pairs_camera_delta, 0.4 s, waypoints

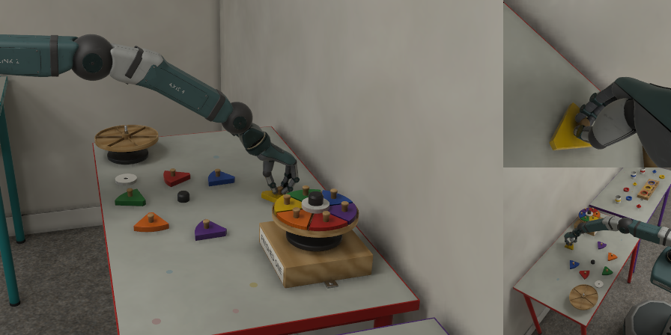R 70 55 1658, -1 91 41, 97 -9 22, 4, tips 16 37 123, 24 55 125, 7 57 124. Base. Camera 761, 0 -91 -41

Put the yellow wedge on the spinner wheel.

position x=-4 y=-13 z=-2 rotation rx=+0.0 ry=-0.3 rz=-0.1 grip=-4 thumb thumb_x=+0 thumb_y=+5 thumb_z=-1 index index_x=-1 index_y=-3 index_z=-1 middle middle_x=-1 middle_y=-3 middle_z=-1 | base forward=+0 left=+0 turn_left=+0.0
